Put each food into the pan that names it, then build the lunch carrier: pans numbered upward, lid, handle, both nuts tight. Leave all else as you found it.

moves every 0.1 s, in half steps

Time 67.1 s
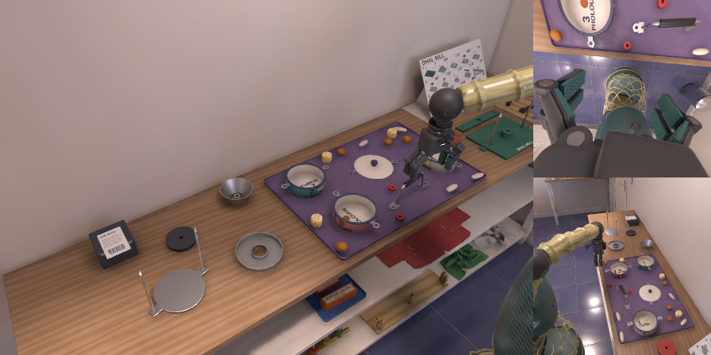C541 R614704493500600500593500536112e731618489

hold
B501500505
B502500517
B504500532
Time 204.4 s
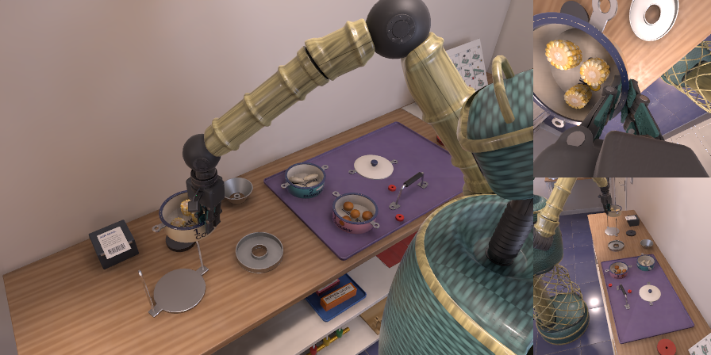C541 R455699441495600503584506446011e558574442

R438500455501484503500
R436516454502484501500e450538491
R452530468501488503500e458536498
R476532485e473526505
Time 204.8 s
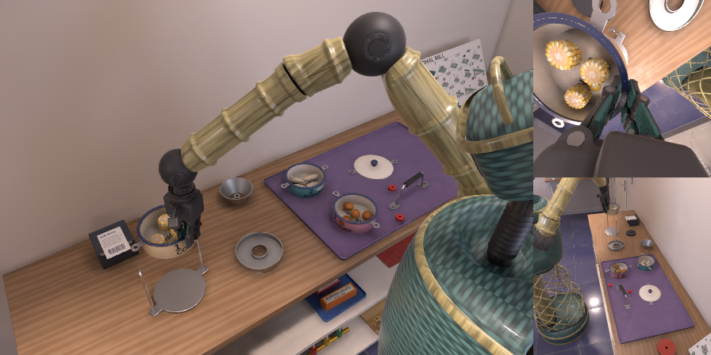C541 R442704432495600503590506456011e548582440

R494524494499498504500e485518512
R501512496e495508509
hold
R500498500502500501500
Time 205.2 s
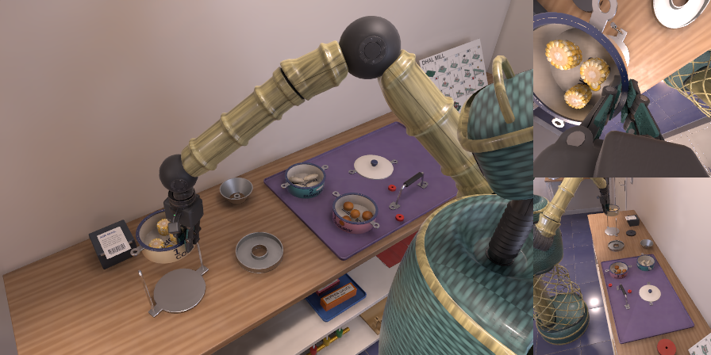C541 R442706432494600502590507456011e546584442

hold
hold
hold
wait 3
R502498501501500503500
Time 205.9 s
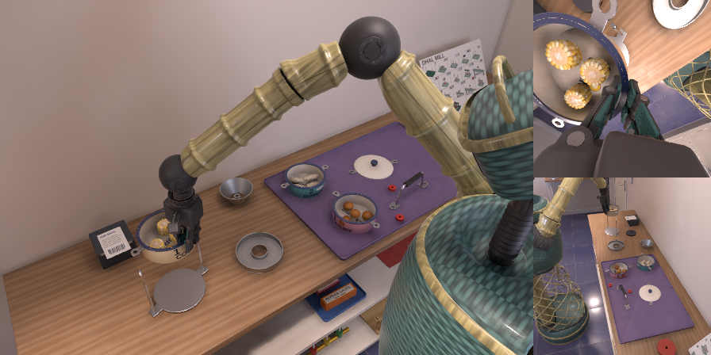C541 R442707432494600503590506457011e545584442

hold
hold
hold
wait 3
R499516497501498503500
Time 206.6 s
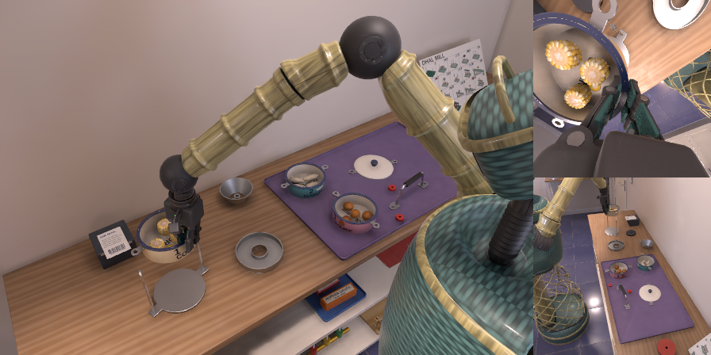C541 R442707432494600503590507457011e546584441

R496536494e483516500
R494550492503498503500e477530517
R494554494503498503500e477534522
R499548496e480526510
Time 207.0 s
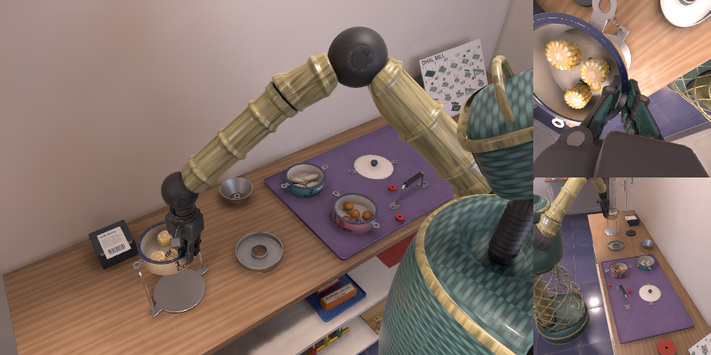C541 R441719431493600504591508458011e541590444

R501534498e485516499
R502516501e492506497
R501504503e499500497
R497498501e499500497
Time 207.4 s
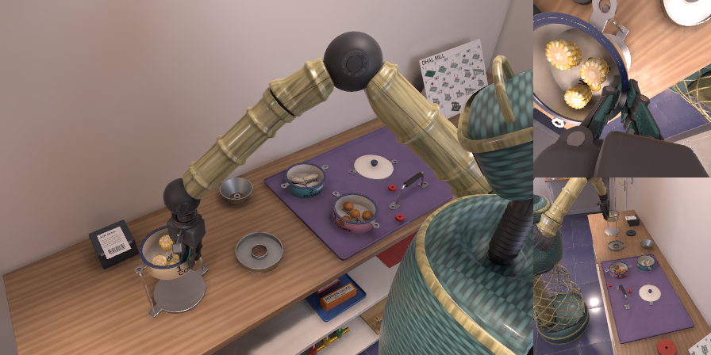C541 R441723431493600504590508458011e539593445

R496500499e497502497
R497500497e496500494
R502502494e498498493
R506502496e499498496
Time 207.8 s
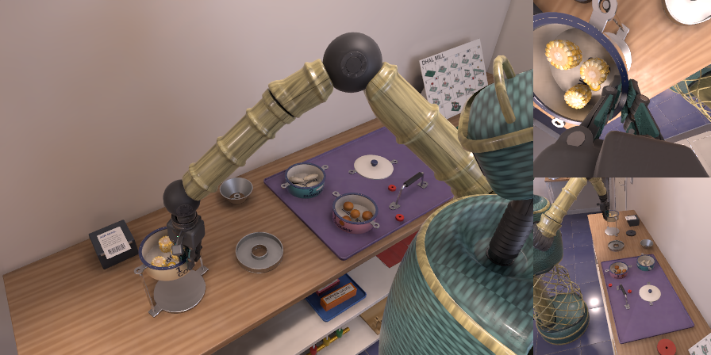C541 R441723430493600504591508458011e539593444

R507502498e501498498
R503500503e500498500
R499500504e498502499
R495500502e496504499
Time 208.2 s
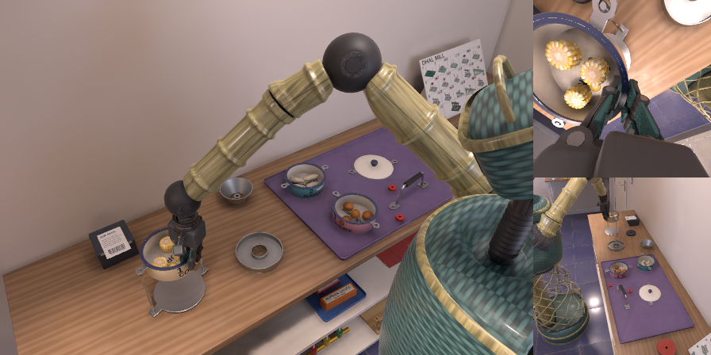C541 R441724431493600504590508458011e538593445

R493502502e495504496
R498502499e497500497
R503502497e499498496
Re499498496
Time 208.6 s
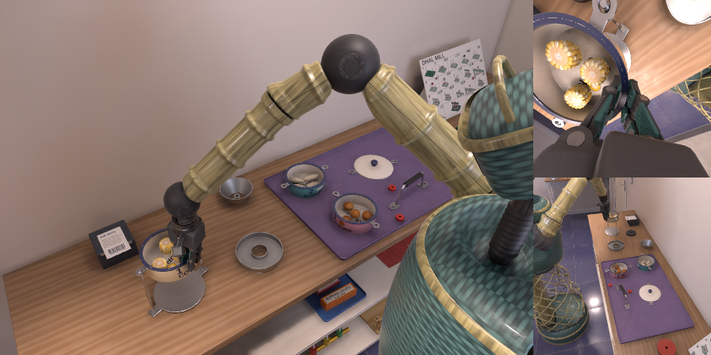C541 R441725431493600504591508458011e538594445

hold
hold
R500504500
R500512500e496512511
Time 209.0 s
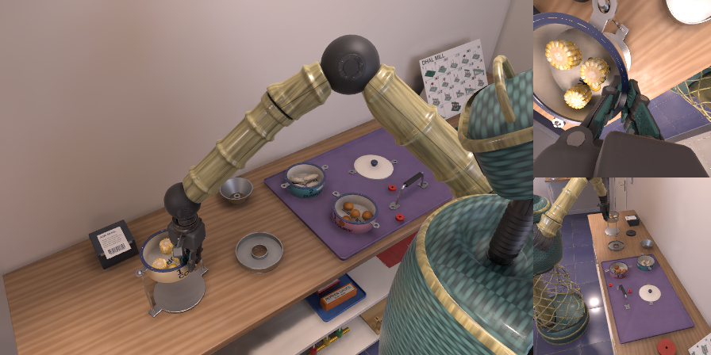C541 R441726431493600504590508458011e538594445

R500516500e495516520
R500512500e496514518
R500504500e497506508
Re500500500
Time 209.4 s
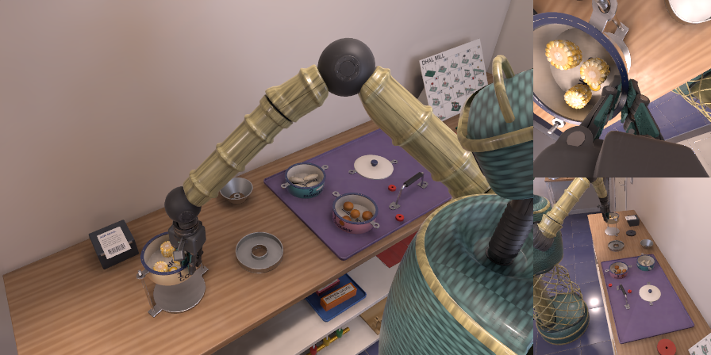C541 R441729431493600504590508458011e537597448

hold
hold
hold
R500514500
R501532498
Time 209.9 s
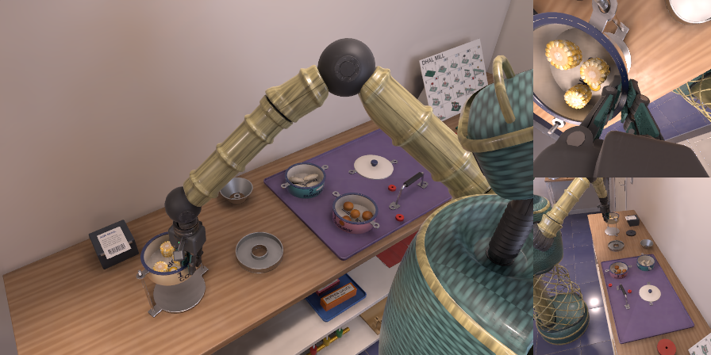C541 R441730431493600504590508458011e536598448

R501552498
R500566500e474542512
R502576501e474556527
R502576501e472552513
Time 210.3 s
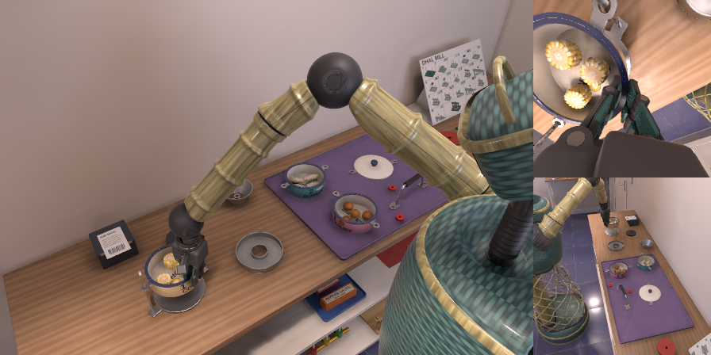C541 R441742431493600504590508458011e531607451

R501568498e474544508
R501556496e481544519
R501540498e488534515
R502528501500500500513e492520504
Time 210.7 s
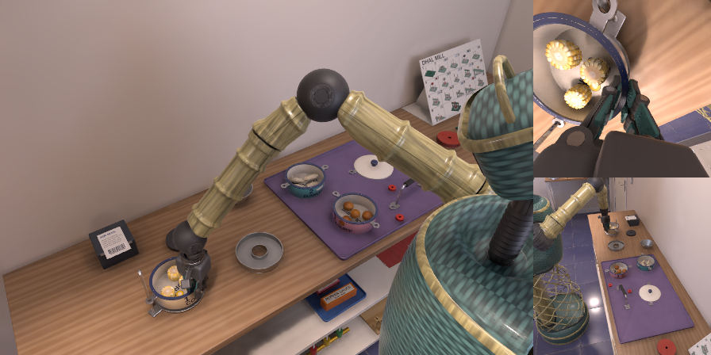C541 R441758431493600504591508458011e527617454

R500512500
hold
hold
hold
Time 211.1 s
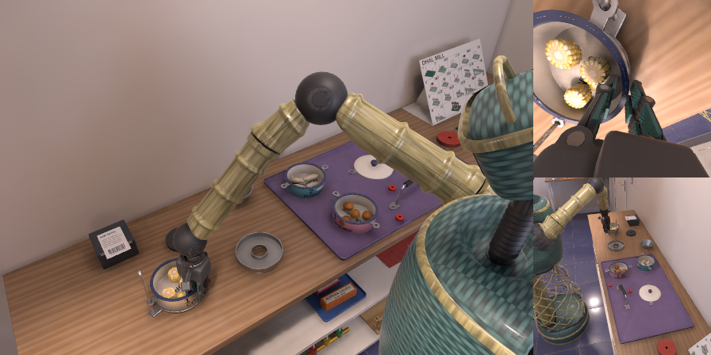C541 R441759431493600504591508458024e526618454

hold
hold
R500480500
R502456501
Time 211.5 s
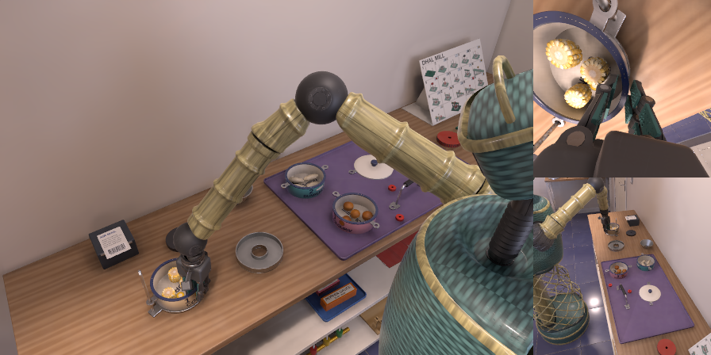C541 R441758431493600504590508458024e526617454

R503426503e531456509
R507406509e543446517
R529406532500502500500e557438531
R550420556498506499500e569438544
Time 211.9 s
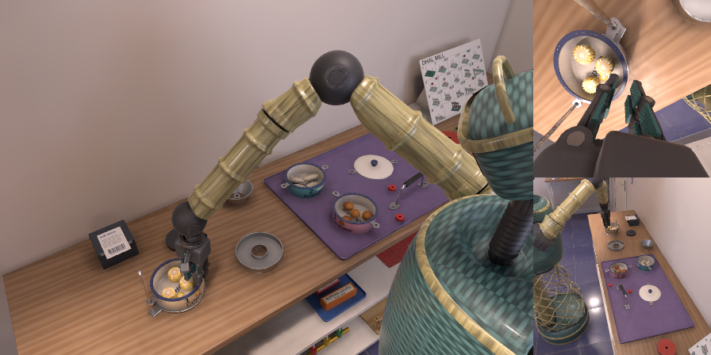C541 R443740434493600505590509458024e536605457

R569454580499508497500e570454554
R582488593499506497500e567472562
R585510596497506497500e565482563
R583512595499508497500e562486558
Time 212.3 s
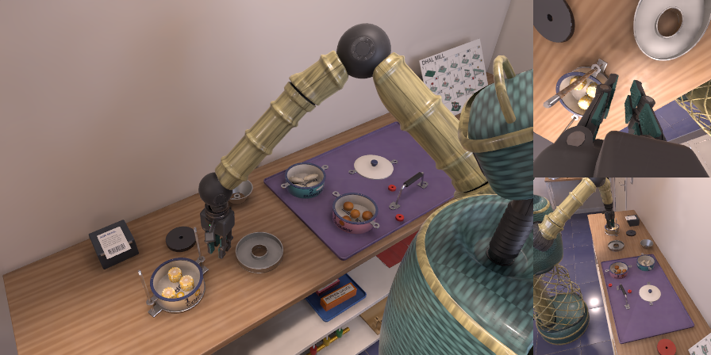C541 R460734452494600504588507453024e551597470

R585512596499508497500e563488556
R585512596499508497500e565492557
R585512596499508496500e567496556
R585512596499508496500e569498552
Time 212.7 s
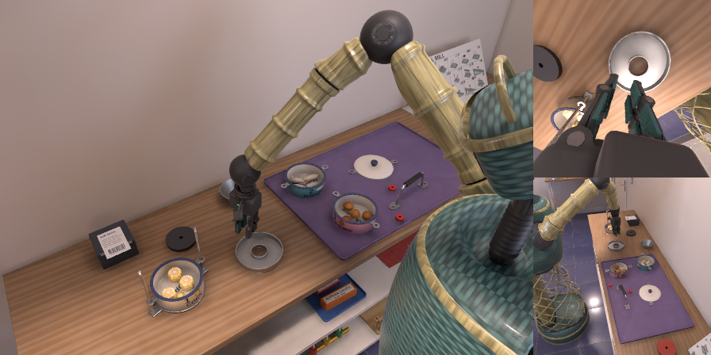C541 R479737474495600503585506448024e565595482

R584512593499508497500e571498551
R583510591501506498500e569500550
R584510593501506498500e572504549
R583512595499508497500e573508545
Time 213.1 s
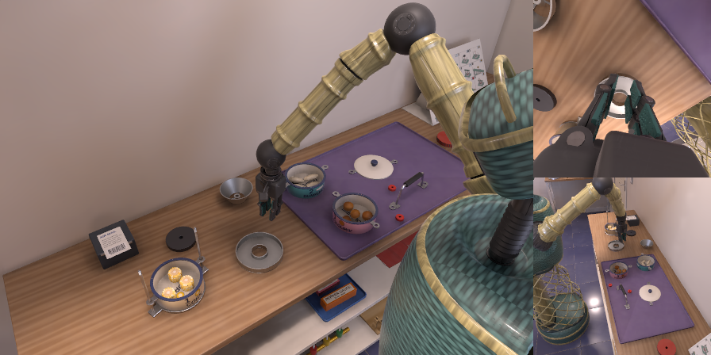C541 R497740494496600502582504444024e582596494

R583512595499508497500e574512543
R583510595499508497500e576512542
R584510593499508497500e577514540
R584512593501506498500e574518537
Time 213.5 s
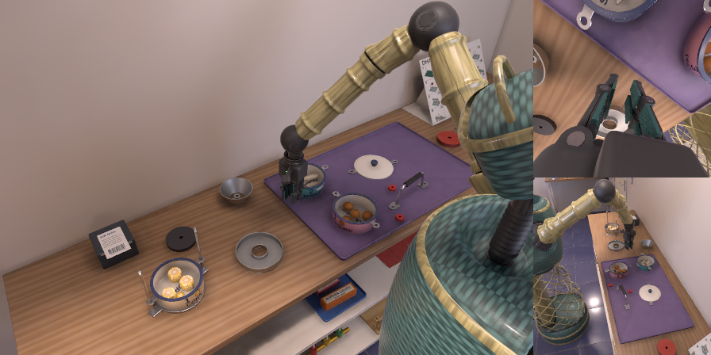C541 R516742515498600501579502438024e600599504

R584512593501506496500e575520535
R582512593499508496500e573522532
R576512586499508497500e567522526
R566510576501506498500e558520521
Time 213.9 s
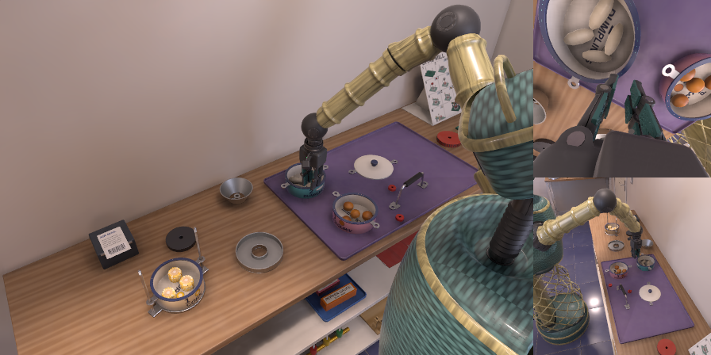C541 R534745535499600500576500434024e616604511

R550506556501504498500
R532502535
R516500516
hold
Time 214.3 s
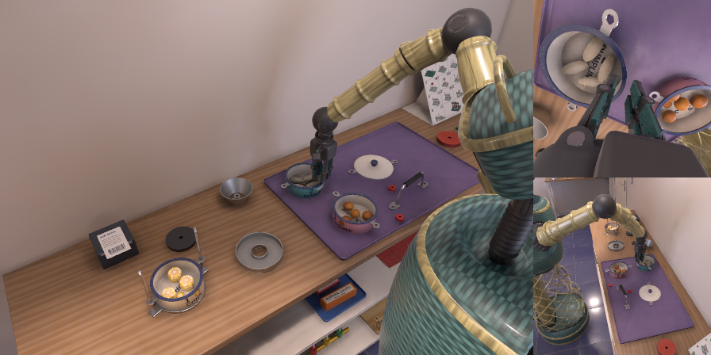C541 R542746544500600500574500433024e623606513

hold
R498500499500502500500
R496500499
R499500497500500500500
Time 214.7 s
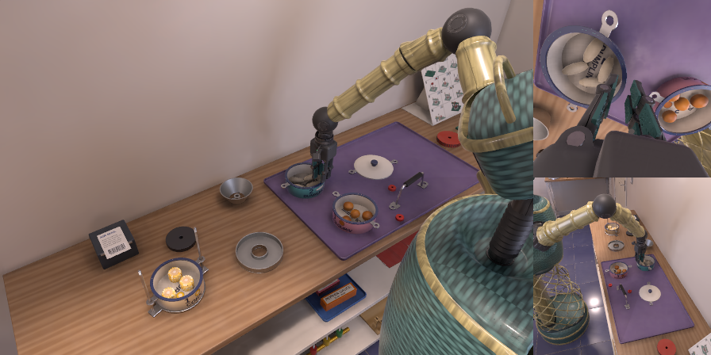C541 R542746544500600500574500432024e623606513

hold
hold
R498498499
hold
hold
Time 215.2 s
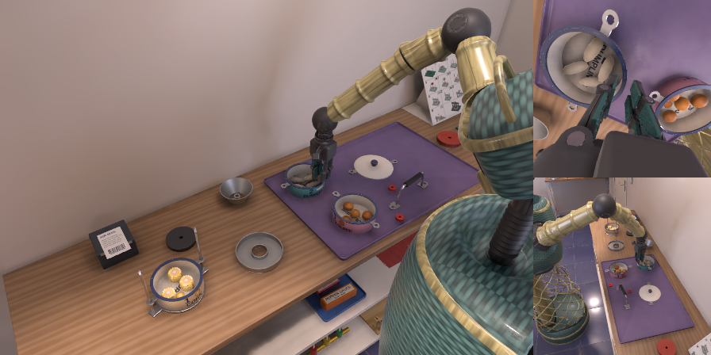C541 R542746544500600500574500433024e623606513

hold
R498498499
hold
R499500497
hold
R499508497
R498520499
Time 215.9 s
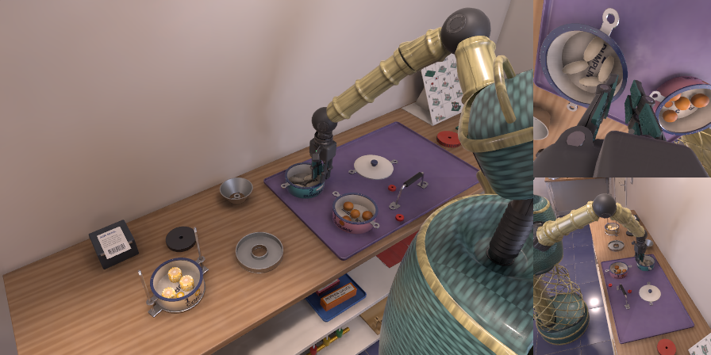C541 R542747544500600500574500433024e622606513

R496538499e483520511
R497554497e478530515
R499556497e474530514
R499542497e480522510
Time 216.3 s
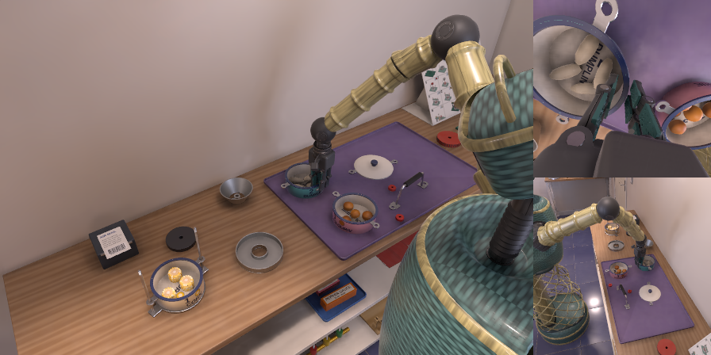C541 R541756544500600500574500433024e617612516

R499524497e490512505
R499508497e495506502
Re500502500
hold
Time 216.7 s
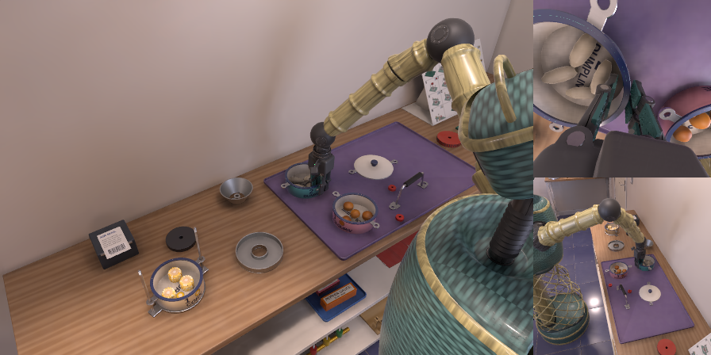C541 R541760544500600500574500433024e616614517

R500500500500500500476
hold
hold
hold
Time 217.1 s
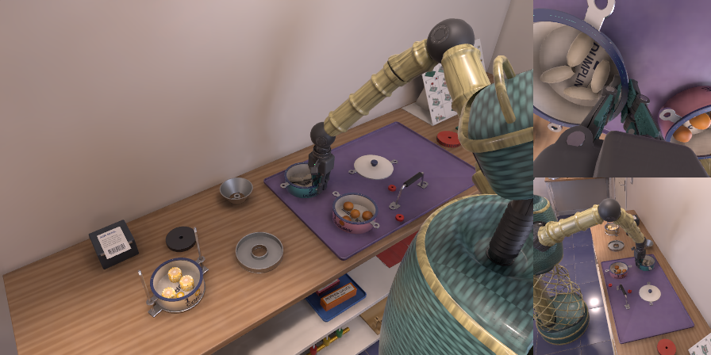C541 R541761544500600500574500433011e616614517

hold
hold
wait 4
R503500499
hold
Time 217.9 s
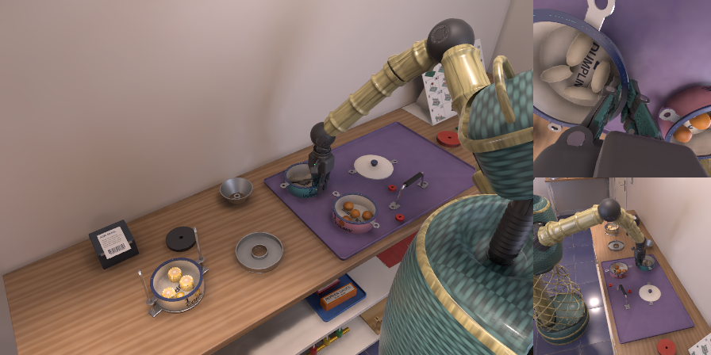C541 R541761544500600500574500433011e616614517

R501500498
hold
hold
R500492500505500504500
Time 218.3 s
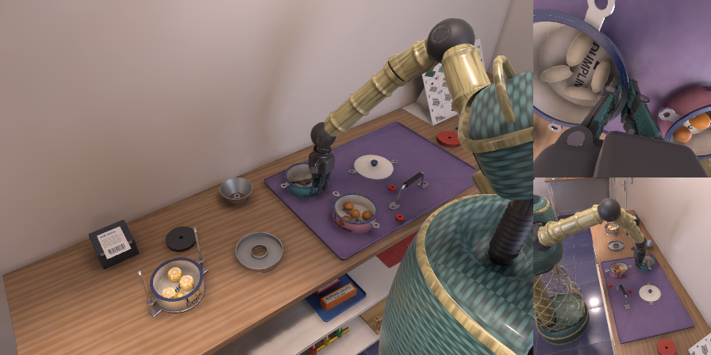C541 R541761544499600500574500433011e616614517

R500482500509500510500
R496468499507500509500
R495460496
R489448488e518470485
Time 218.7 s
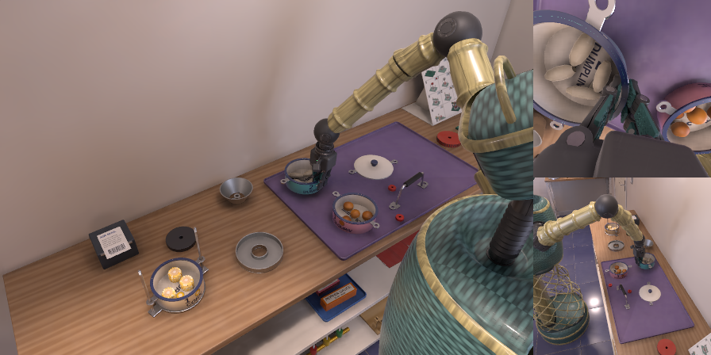C541 R541754543495600504574506433011e618608514

R478436477502498501500e514464479
R462434457502496501500e495458473
R446438436501496503500e475458470
R437446427502494501500e463460468
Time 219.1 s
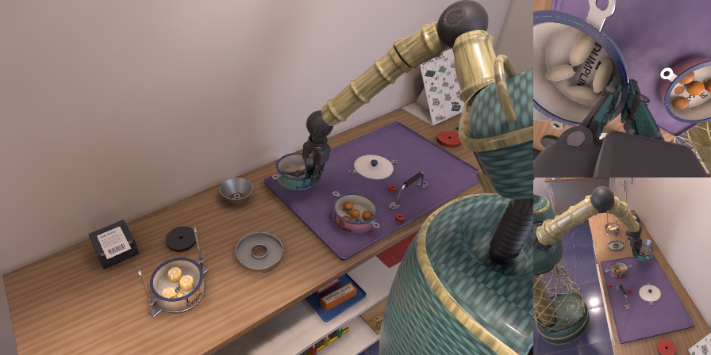C541 R531741533495600504575507435011e617600509

R434456424500494500500
R433462425499494502500
R431460425499494502500e454474469
R432460421499494502500e454478469
